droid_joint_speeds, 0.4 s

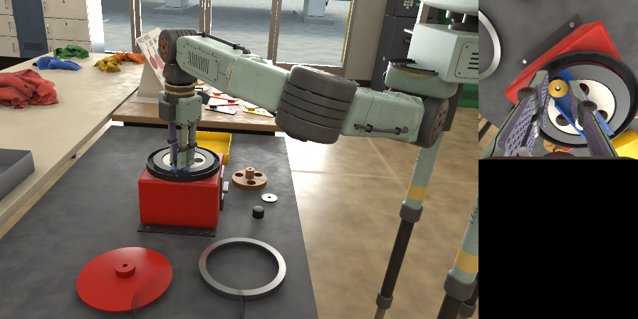R joints -51 103 84 104 -104 -92 -108, 712 -22 175, 1 0 -100, 80 -60 1, 24. Torso joints 615. Base. Camera 568 794 554, 1 -91 -42, -100 -4 6

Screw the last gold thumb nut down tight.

[0.02, -0.13, -0.10, -0.01, 0.10, -0.13, 1.93, 0.87, 0.003, 0.000, 0.000, 0.000]
